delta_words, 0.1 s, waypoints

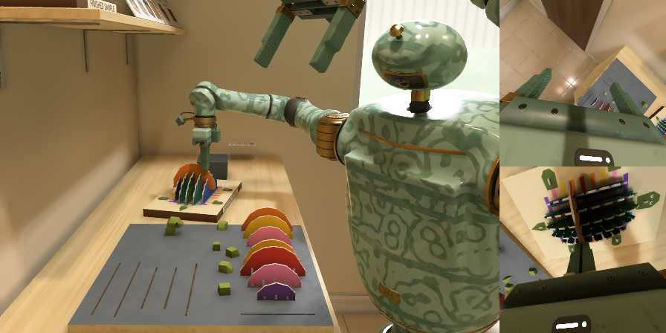R -130 364 1368, 0 100 -1, 19 1 98, 2. L 51 17 596, -45 85 -28, -52 0 85, 110. Base. Camera 490, 0 26 97, 100 -2 0

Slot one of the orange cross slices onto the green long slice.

R right 2 down 26 ccw 1 close 2 L right 0 B500500500
